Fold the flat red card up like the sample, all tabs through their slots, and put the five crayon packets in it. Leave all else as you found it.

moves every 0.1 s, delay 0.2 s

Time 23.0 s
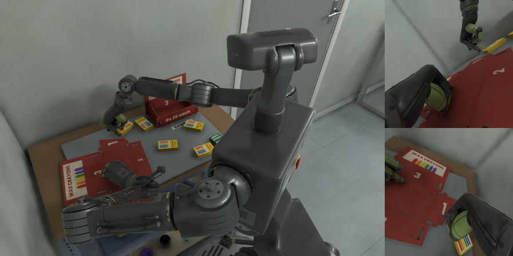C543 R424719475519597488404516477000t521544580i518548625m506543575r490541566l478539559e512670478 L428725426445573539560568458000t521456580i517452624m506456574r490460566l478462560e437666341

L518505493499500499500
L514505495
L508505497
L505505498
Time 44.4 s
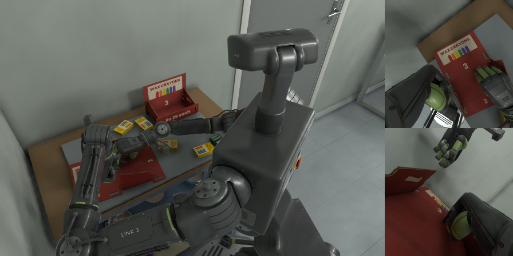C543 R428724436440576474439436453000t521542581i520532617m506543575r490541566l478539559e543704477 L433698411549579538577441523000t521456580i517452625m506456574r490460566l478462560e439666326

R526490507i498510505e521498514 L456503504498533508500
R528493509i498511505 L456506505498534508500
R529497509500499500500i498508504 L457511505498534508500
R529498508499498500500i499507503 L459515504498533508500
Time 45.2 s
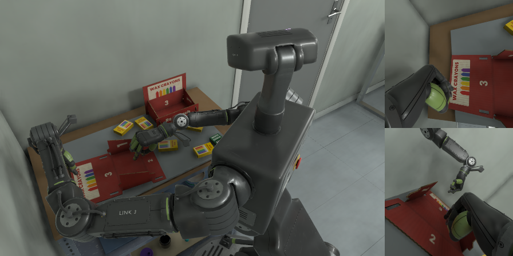C543 R449720443441575472440435452000t521544580i518547624m506543575r490541566l478539559e564701488 L396708412542589483571457444000t521456580i517452625m506456574r490460566l478462560e436661344

R516505504 L489526500499512504500
R510506503 L494524500500505502500
R505509500 L497521500
R503512500 L499518500
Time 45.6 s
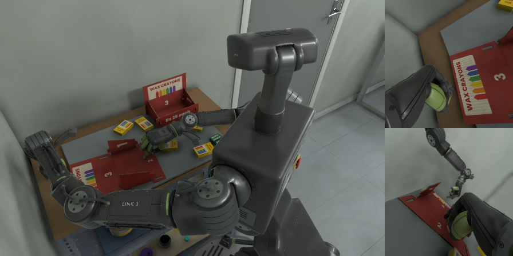C543 R457723445441575470441435452000t521544580i518548624m506543575r490541566l478539559e571702488 L389721412533591475560459431000t521456580i517452625m506456574r490460566l478462560e438664351

R502513500 L501514500
R503513500 L502509499
R503512499 L501503499
R502512499
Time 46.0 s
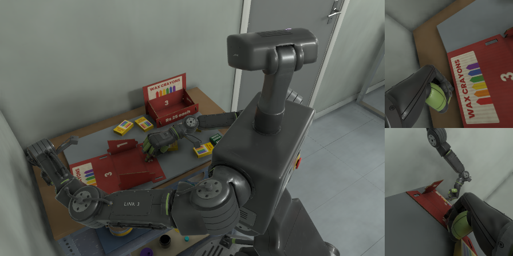C543 R457726445440574470442434452000t521544580i517550625m506543575r490541566l478539559e572704485 L389726412533591475560459431000t521456580i517452625m506456574r490460566l478462560e439667353

hold
R500511498
Ri501494498 L500500500
Ri501493498
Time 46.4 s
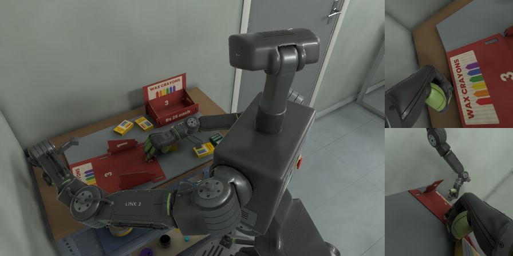C543 R458727446440574470442434453000t521544580i517553626m506543575r490541566l478539559e573705484 L389726412533591475561460431000t521456580i517452625m506456574r490460566l478462560e439667353

Ri501492497
Ri501491497
Ri501492497 L499500499
Ri501491497
hold
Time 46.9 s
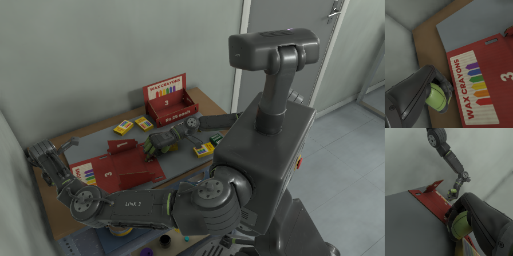C543 R458727446440574470442434453000t521544580i516553626m506543575r490541566l478539559e573705484 L389726412533591475561460432000t521456580i517452625m506456574r490460566l478462560e439667353

Ri502489497 L500499499
hold
Ri502488496
R500512498i502487495 L501500500
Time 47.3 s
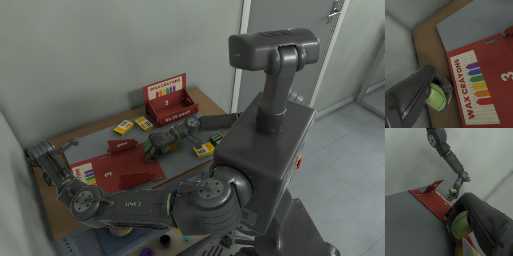C543 R458727446440574470442434453000t521544580i517552626m506543575r490541566l478539559e573705484 L389726412533591475561460431000t521456580i517452625m506456574r490460566l478462560e439667353

Ri502487495 L502500501
R500514498 L504499502
R500515498 L507498503
R500515498 L508495503
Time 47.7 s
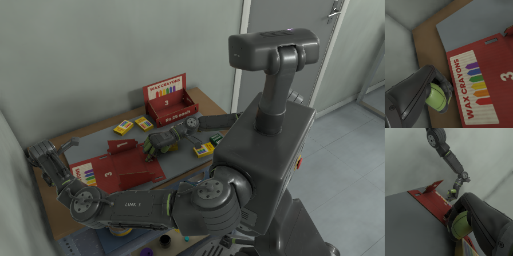C543 R457726445440574470442433453000t521544580i517549625m506543575r490541566l478539559e572705484 L390726413533591475561460431000t521456580i517451625m506456574r490460566l478462560e439667353

R499516498 L508489504i500502499
R499516498 L509478506
R500516498i502490496 L510466507i501507498
R500517498 L513458509i502510497
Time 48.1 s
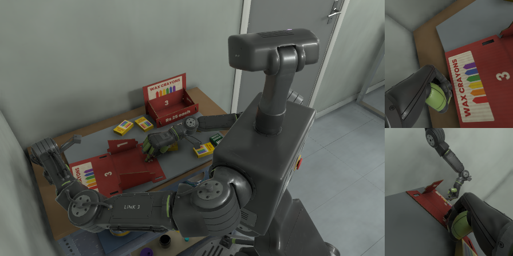C543 R456726445440574470442433453000t521544580i517546624m506543575r490541566l478539559e571705484 L391721412532591475561460432000t521456580i516446626m506456574r490460566l478462560e438666350

R500517498 L516455510500501499500
Ri501491496 L519455512i501507498
R500517497 L521456511i501507498
L522457511e497480501
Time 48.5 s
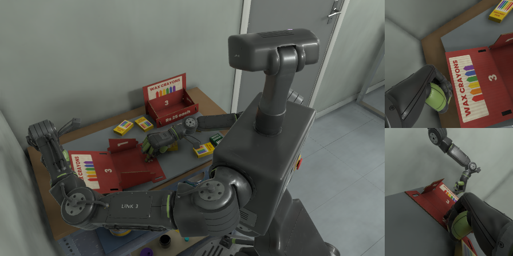C543 R456726445440574470442433453000t521544580i518546624m506543575r490541566l478539559e571705484 L396702415532591475561460432000t521456580i517453624m506456574r490460566l478462560e436659349

R499517498 L524459511e498481501
L526461512
Ri501492497 L527464513
L524471512i500501500
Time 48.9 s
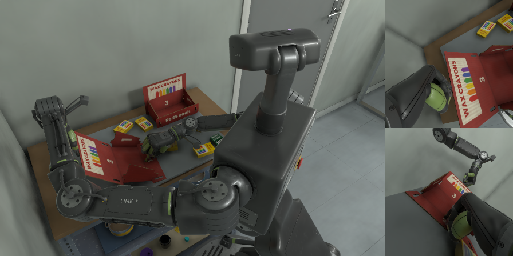C543 R456726445440574470442433453000t521543580i518545623m506543575r490541566l478539559e571705484 L407685420532591475561460431000t521456580i518454624m506456574r490460566l478462560e435652350

Ri501493497 L519480509
R500517498i501493497 L508490504i500501500
R501517499i501494497 L495502498i500499500
L482515492
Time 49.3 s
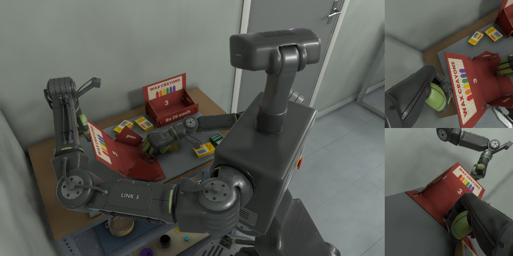C543 R457726445440574470442433453000t521544580i517548624m506543575r490541566l478539559e571705484 L415675424532591475560459431000t521456580i518454624m506456574r490460566l478462560e436648352

R500514498 L471526487i500501500
R499511497i502489495 L465532485
R497507496 L465533484
R496503496i502490496 L470529486i500499500
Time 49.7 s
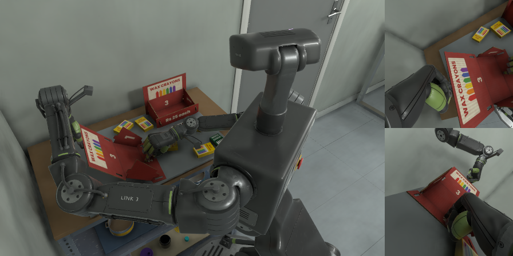C543 R457726445440574470442434453000t521544580i517548624m506543575r490541566l478539559e571705484 L402687418533591474560459432000t521456580i518454624m506456574r490460566l478462560e435652350

R497498496i501491497 L477520489
R499494497i501494498 L487511493i500498501
R500491498i501494498e497492508 L496503497
R501489498
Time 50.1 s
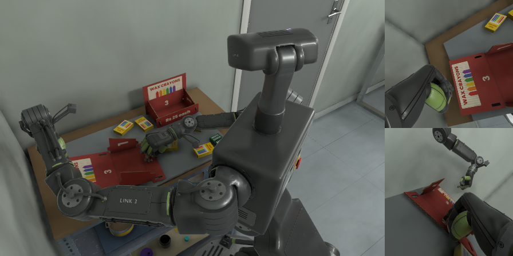C543 R455725444441575470441435452000t521544580i518542622m506543575r490541566l478539559e570704486 L393695415533591475560459432000t521456580i517453624m506456574r490460566l478462560e436655350

R501492499i500499500
R501495499i499503501
Ri499503501
hold
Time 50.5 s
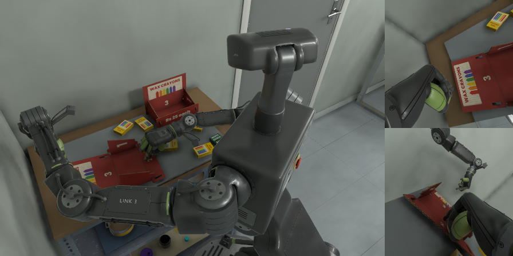C543 R455722444441575470441435452000t521543581i518543623m506543575r490541566l478539559e569701488 L393695414533591475560459431000t521456580i518452625m506456574r490460566l478462560e436655350

Ri500502501
L501499499
hold
Ri499502501
R502498499i499502501 L502499499
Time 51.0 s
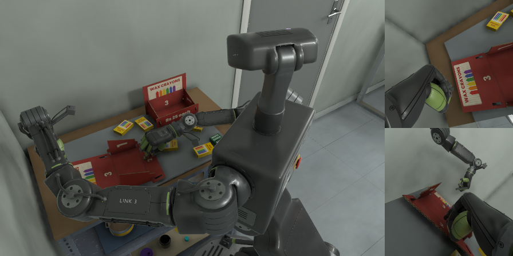C543 R455722444441575470441435452000t521544580i518546624m506543575r490541566l478539559e569701488 L393695414533591475560459431000t521456580i518452625m506456574r490460566l478462560e436655350

hold
L502498500
R501499499
hold
L502499499
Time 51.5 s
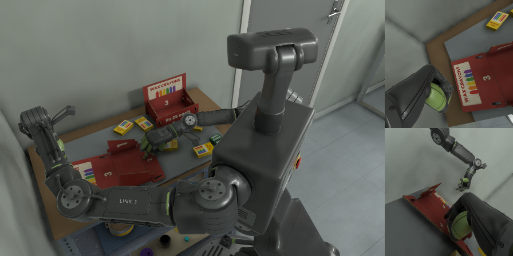C543 R456721444441575470441435452000t521544580i517548624m506543575r490541566l478539559e569701488 L394695414533591475560459432000t521456580i518452625m506456574r490460566l478462560e436655350

R502495500503498501500 L505500501503502501500
R503491500506494503500 L510502503507506501500
R505489501511488506500 L518505505513512501500
R507489502516483509500 L525507507520517502500
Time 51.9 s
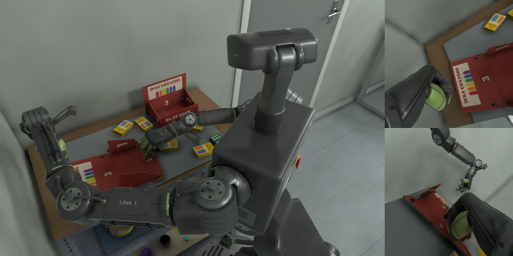C543 R456720444441575471445436447000t521544580i517548624m506543575r490541566l478539559e569700489 L396695415531593478558463427000t521456580i518452625m506456574r490460566l478462560e436657347

R509490502519479511500 L531510509524520503500e506527464
R510492503521478512500 L536512512525522503500
R511495504522477512500 L540514514525522503500
R511497504522477512500 L542515516525522503500
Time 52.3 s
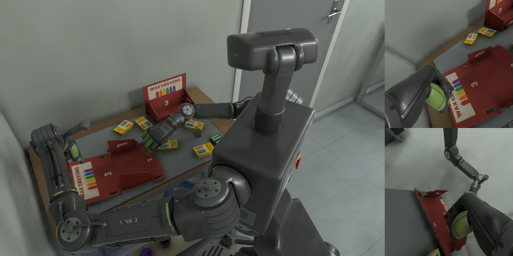C543 R459716445437573474474449418000t521544580i517548624m506543575r490541566l478539559e566698491 L408700421524597501534493406000t521456580i518452625m506456574r490460566l478462560e438668332

R511499504521477512500 L542517516525522503500
R512502504521477512500 L541519516526522503500
R512504504522477512500 L539521515526522503500
R511505504522477512500 L536521514525522503500
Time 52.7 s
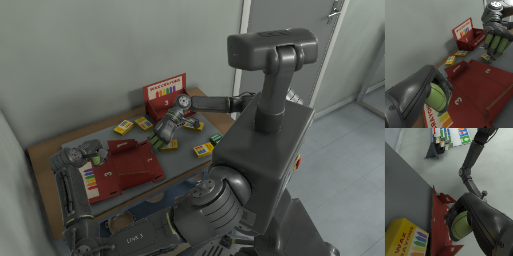C543 R464715447433570474514477404000t521544580i517548624m506543575r490541566l478539559e562694494 L426707429524592531501531405000t521456580i518452625m506456574r490460566l478462560e446684326

R509507503520479511500 L531521512523521503500
R508509503518482510500 L525520510520518503500
R506510502513487507500 L518518507513512502500
R504510501507492504500 L512516504507507501500
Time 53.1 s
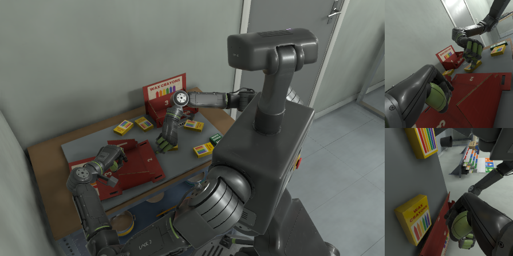C543 R468719449430566473545511411000t521544580i517548624m506543575r490541566l478539559e560691496 L440716435533579552473561425000t521456580i518452625m506456574r490460566l478462560e455698332

R502510499503496501500 L507515502
R501510499e500500500 L503514500
R501508500 L501514498
R501504500 L500514497
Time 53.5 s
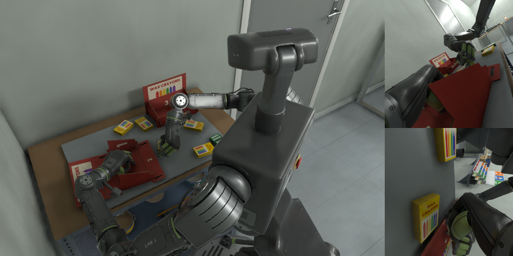C543 R469723449430566472551518416000t521544580i517548624m506543575r490541566l478539559e559691496 L443723437536576555468565431000t521456580i518452625m506456574r490460566l478462560e459702335

L500511497
R500500499 L500511498i500502499
L501511500i500504499
Li500506498
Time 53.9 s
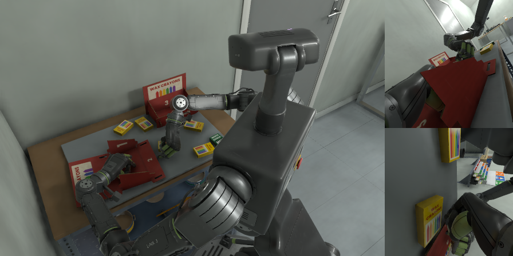C543 R469725449430566472551518416000t521544580i517548624m506543575r490541566l478539559e560691496 L443725436536575556468566432000t521456580i517448626m506456574r490460566l478462560e459702336

hold
Li501506498
hold
Li501506498
R499500501 Li501508497
R498500502
Li501508497
hold
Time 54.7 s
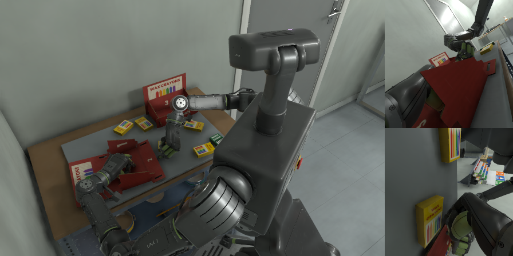C543 R469725449430566472551518416000t521544580i517548624m506543575r490541566l478539559e559691496 L443725436536575556468566432000t521456580i517450625m506456574r490460566l478462560e459702336

hold
R498500499
R496500498 L500512498i501507497
R493500497 L500513498
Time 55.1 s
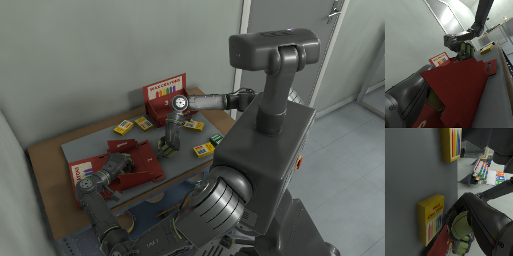C543 R469725449430566472551518416000t521544580i517548624m506543575r490541566l478539559e559691496 L443725436536575556468566432000t521456580i517451625m506456574r490460566l478462560e459702336

R490500497
R490498497
R491495497i500499500
R493493497 Li501508497
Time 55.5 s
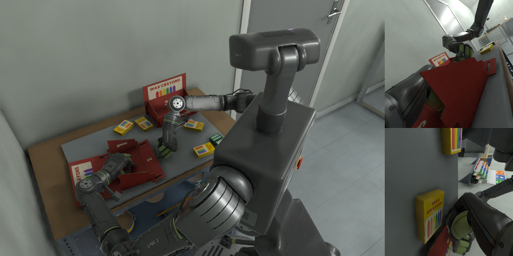C543 R465725448430566472551518416000t521544580i517548624m506543575r490541566l478539559e555692494 L443725436536574556468566432000t521456580i517451625m506456574r490460566l478462560e459702336

R494492497i500501500
R493492497i500501500
R492492496
R489492495
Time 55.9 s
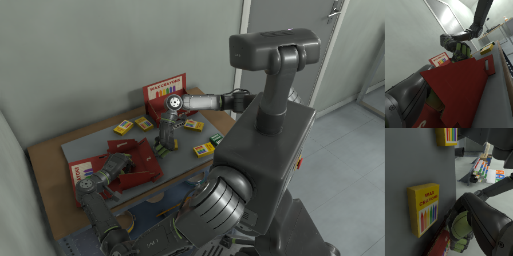C543 R463722447430566472551518416000t521544580i518546624m506543575r490541566l478539559e552691494 L443725436536574556468566432000t521456580i517451625m506456574r490460566l478462560e459702336

R485491493
R484491493 L501513499
R484492493
R485494493i499503501 L502513499i501507497
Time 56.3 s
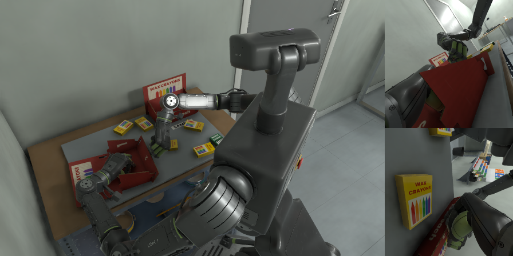C543 R458719445430566472551518416000t521544580i518545624m506543575r490541566l478539559e548690493 L443725436536575556468566432000t521456580i517451625m506456574r490460566l478462560e459702336

R487495494
R490497495 L503513499i501506497
R492498496i499504501
R496498498 L504514499
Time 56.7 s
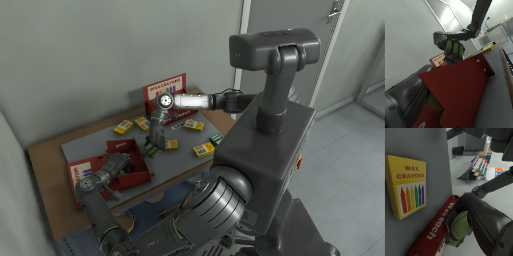C543 R455718443431567472551518416000t521544580i518545623m506543575r490541566l478539559e543690492 L443725437535575556468566432000t521456580i517453624m506456574r490460566l478462560e459702336

R500498499 L503514498i501503498
R503498500i499505502 L503514498
R506499502 L503514498i500502499
Li500502499
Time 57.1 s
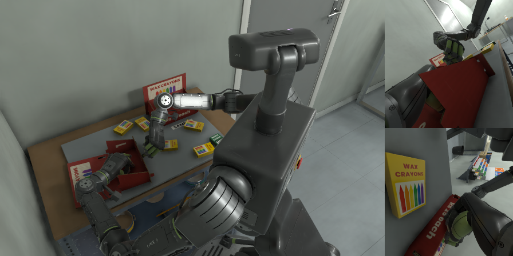C543 R455717443430566472551518416000t521544580i517546624m506543575r490541566l478539559e544690492 L442725436535575556468566432000t521456580i518452624m506456574r490460566l478462560e459702336

Ri500501500 Li500502499
R501500500i500499500 Li500501499
hold
Li500501499
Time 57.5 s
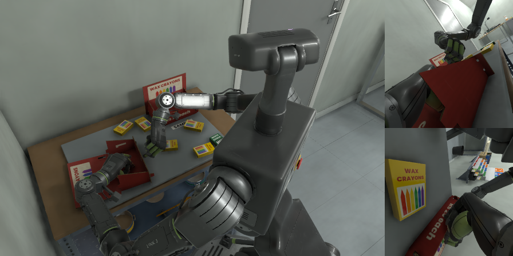C543 R456717444430566472551518416000t521544580i517547624m506543575r490541566l478539559e545690492 L442725436535575556468566432000t521456580i517451625m506456574r490460566l478462560e459702336

hold
R501500501 Li500501499
hold
Li500501499
Li500500499
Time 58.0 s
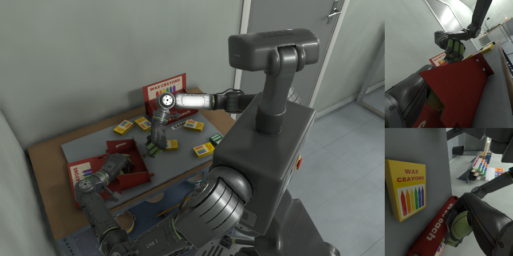C543 R456717444430566472551518416000t521544580i517548624m506543575r490541566l478539559e546690492 L442725436536575556468566432000t521456580i517450625m506456574r490460566l478462560e459702336

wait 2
R500494501 L504508501
R500488500 L503503501
R498479499499500498500 L500493501497497500500
R495472498498501496500 L494482498496493499500i499499500
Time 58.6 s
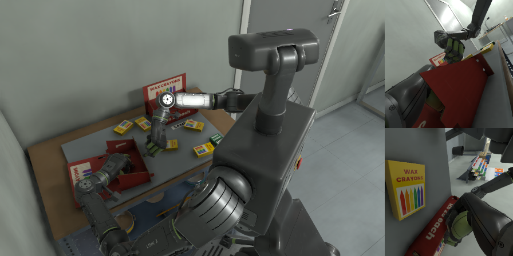C543 R456715444430566472551518416000t521544580i517548624m506543575r490541566l478539559e545689493 L442725436536575556468566432000t521456580i517451625m506456574r490460566l478462560e459702336

R490469495496501493500 L484476492494485498500e492488476
R485471492494501489500 L475477486490477498500i500499500
R479478489492502486500 L467483481488473497500
R475489488492502485500 L462488480487471496500i500499500
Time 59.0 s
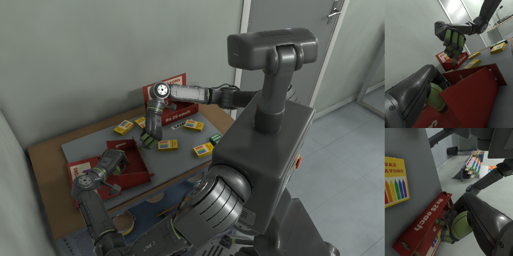C543 R450702442439572468551505414000t521544580i517548624m506543575r490541566l478539559e536683492 L433716432523581553491556418000t521456580i517454624m506456574r490460566l478462560e456697326

R474502489492502486500 L457491479487470495500i500499500
R476512491492502487500 L455493479488470496500
R481520492493502488500 L455497479487470496500i500499500
R487525494495502490500 L456499480487470496500
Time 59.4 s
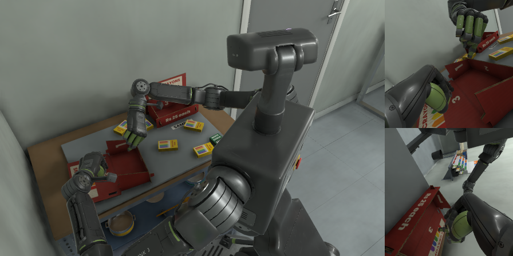C543 R441703437453579460548485414000t521544580i517548624m506543575r490541566l478539559e521679482 L416714424509589545527541413000t521456580i518455624m506456574r490460566l478462560e451687315

R492525497497501494500 L458502481487469496500i500499500
R495522499498501497500 L461505482487469496500
R498518499499501498500 L468507486488473496500
R499516499 L475509490491479497500i500499500
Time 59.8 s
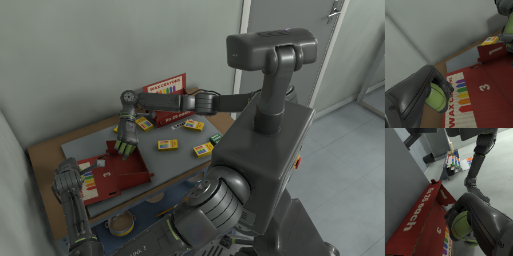C543 R436715435462581456544474414000t521544580i517548624m506543575r490541566l478539559e514680474 L394716413498597526570520431000t521456580i518455623m506456574r490460566l478462560e448683316

R500515500 L484511493494487498500
R501515500 L492512496497494500500
R502515500 L498512498498498500500
R503516500 L501511499
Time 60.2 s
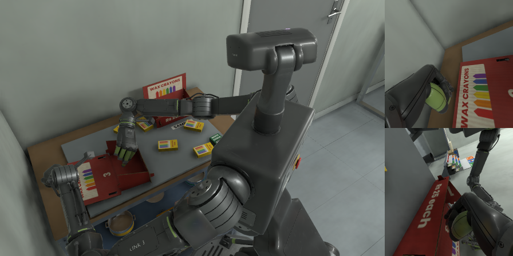C543 R436723435462582456544474414000t521544580i517548624m506543575r490541566l478539559e513681471 L388721410496598518581514443000t521456580i518455623m506456574r490460566l478462560e447684321

R503514501 L501507500
R504514501 L501504501
R504515500
hold
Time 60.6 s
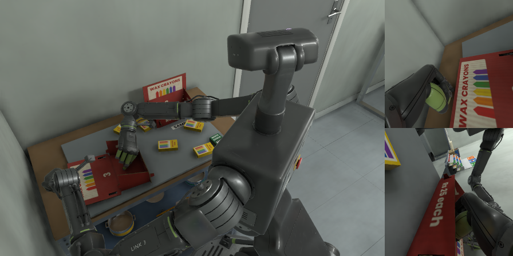C543 R436725435461580455544474414000t521544580i517548625m506543575r490541566l478539559e513682470 L388724410497598517581513443000t521456580i518455623m506456574r490460566l478462560e448685322

hold
R504515500
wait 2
L500499501
Ri500498499
hold
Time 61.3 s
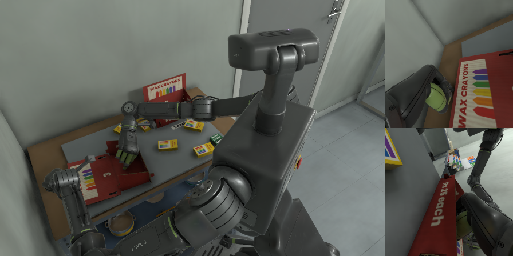C543 R436725435461580455544474414000t521544580i517549625m506543575r490541566l478539559e513682470 L388724410497598517581513443000t521456580i518455623m506456574r490460566l478462560e448685323

Ri501497499
Ri500499500
hold
Ri501497499 L501499501
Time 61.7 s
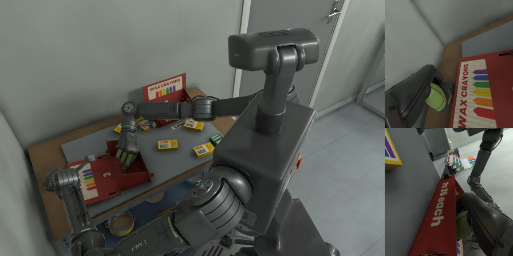C543 R436725435461580455544474414000t521544580i517549625m506543575r490541566l478539559e513682470 L387724410497598517581513443000t521456580i518455623m506456574r490460566l478462560e448685323

R504513499 L503499502
Re500500500 L507498503
R504512500i501497499 L510497503
L510493503
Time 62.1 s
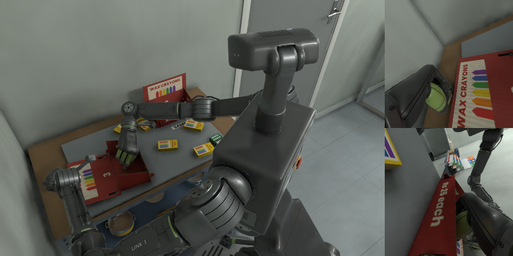C543 R436725435461580455544474414000t521544580i517548625m506543575r490541566l478539559e513682471 L389724411497598517581513443000t521456580i518455624m506456574r490460566l478462560e448685323

L511488505
L514477507i499499500
L519464510
L525457514
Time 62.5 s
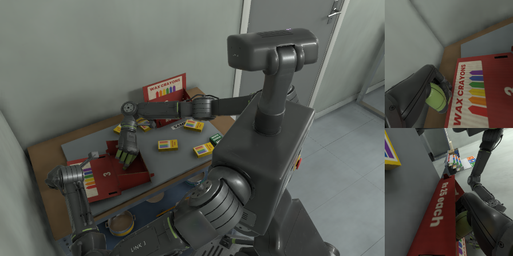C543 R436725435461581455544474414000t521544580i517548624m506543575r490541566l478539559e513681471 L392716411496598517581513443000t521456580i517450625m506456574r490460566l478462560e447684322

L531458517
L537464519500501499500e493491510
L539470519e494493512
L539479519e495497515
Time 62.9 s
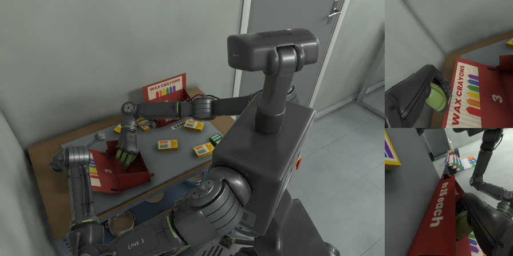C543 R436725435461580455544474414000t521544580i517548625m506543575r490541566l478539559e513681471 L402700417496598518581514443000t521456580i517452625m506456574r490460566l478462560e444680324

L537487517
L532492515
R503512500 L527496513
L524498512
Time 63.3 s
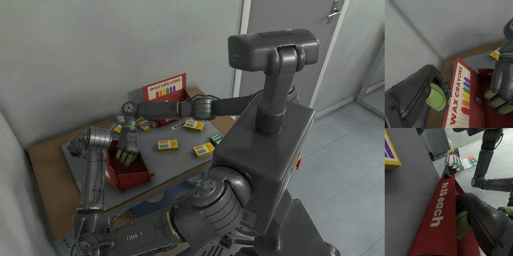C543 R436725435461580455544474414000t521544580i517548625m506543575r490541566l478539559e513682471 L418692424496598518581513443000t521456580i517453624m506456574r490460566l478462560e442679331

R502512500 L522500511500500500500
L518500509
R501512499 L513501506
R502512499
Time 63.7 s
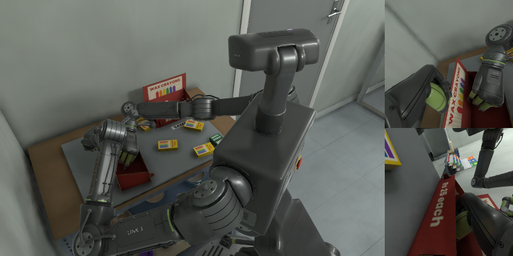C543 R436725435461580455544474414000t521544580i517548625m506543575r490541566l478539559e512681471 L425691428496598518581514443000t521456580i517454624m506456574r490460566l478462560e443680336

L502501501i500498500
R503512500 L498501499
R504512501 L495501498
L494501497
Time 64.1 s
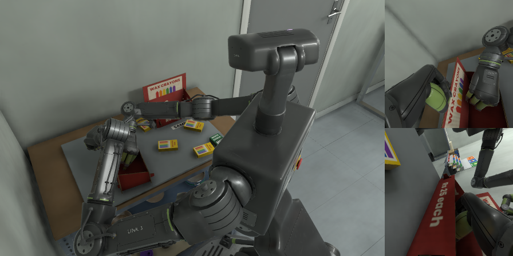C543 R436725435461581455544474414000t521544580i517548624m506543575r490541566l478539559e513681471 L426691428496598518581513443000t521456580i517453624m506456574r490460566l478462560e443680336

L496501498i500499500
hold
hold
R503504501 L499499499i500499500
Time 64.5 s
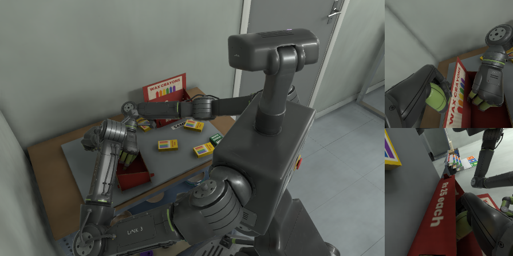C543 R436725435461580455544474414000t521544580i517548625m506543575r490541566l478539559e513682471 L424691427496598518581513443000t521456580i518454624m506456574r490460566l478462560e442680335

R502493502 L497496499
R504475503503501497500 L495491498
R508457504504502496500i500499500 L495487497i500499500
R519458509507504494500i499502501 L495485496
R529468516509506492500 L495485497
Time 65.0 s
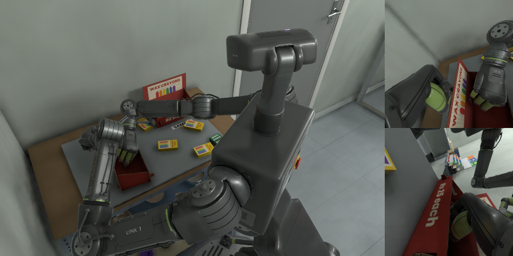C543 R436718436463583458542475413000t521544580i518546624m506543575r490541566l478539559e515679475 L422689426497598518581513443000t521456580i518455624m506456574r490460566l478462560e442678335

R536481523509507491500e527492532 L494485497i499497501
R540491528509508490500 L493485497
R542497530510508489500 L492486497i499498501
R542500529510507489500 L492486497
